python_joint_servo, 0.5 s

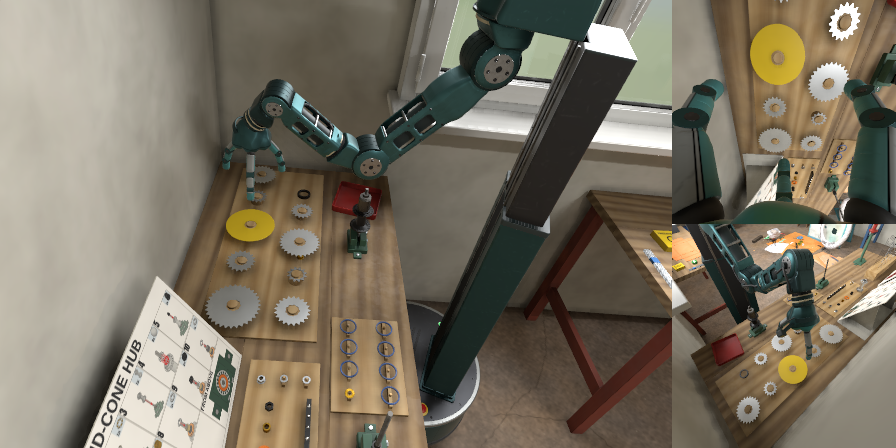R joints -26 35 94 -19 -94 -156, 554 189 252, 0 0 -100, -100 10 0, 148, tips 0 -83 153, 72 41 153, -72 41 153. Torso joints 728. Base. Camera 98 999 914, 20 -73 -66, -93 -35 11
arm.servo_j([-0.450, 0.613, 1.649, -0.339, -1.639, -2.727])
arm.gripper.move(0.148)
arm.move_thumb(0.000, -0.083, 0.153)
arm.move_index(0.072, 0.041, 0.153)
arm.move_middle(-0.072, 0.041, 0.153)
torso.move(0.728)
base.move(0.000, 0.000, 0.000)

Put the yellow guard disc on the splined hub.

arm.servo_j([-0.401, 0.539, 1.437, -0.374, -1.381, -2.592])
arm.gripper.move(0.134)
arm.move_thumb(0.000, -0.078, 0.154)
arm.move_index(0.066, 0.038, 0.154)
arm.move_middle(-0.067, 0.038, 0.154)
